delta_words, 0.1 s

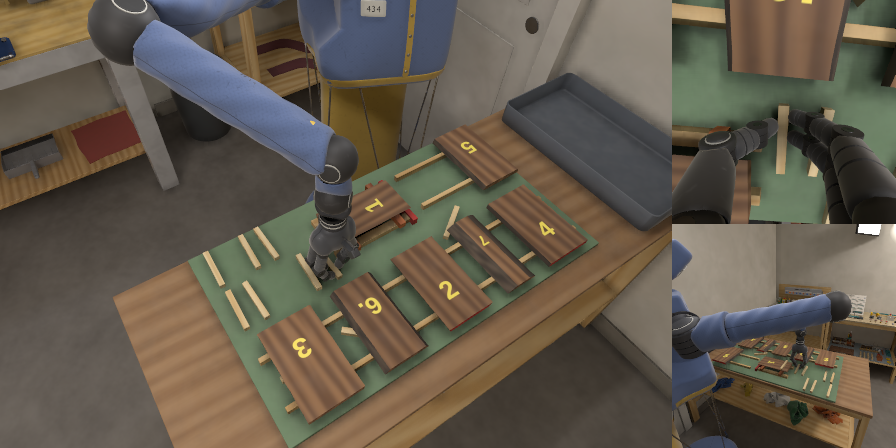R 1 997 622, 0 100 0, -82 0 -57, 11, tips 0 -19 177, 15 14 179, -15 15 179. Base. Camera 1032, 1 80 60, 100 -1 0

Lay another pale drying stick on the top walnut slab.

R left 1 up 4 near 1 tipaway 0 close 11t500523488i500485492m500483492 B500500500
